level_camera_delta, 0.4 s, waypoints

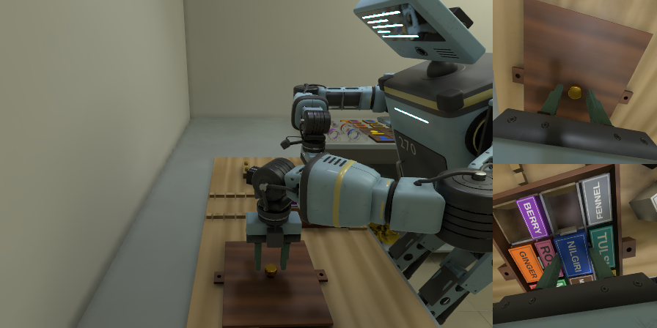R 206 428 847, -1 100 -1, -3 1 100, 53. L 61 457 520, 1 100 0, 100 -1 4, 45. Base. Camera 511, 1 39 92, 100 -2 0

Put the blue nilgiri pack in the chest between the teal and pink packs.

R500500500501500499515 L500500500 B501500500
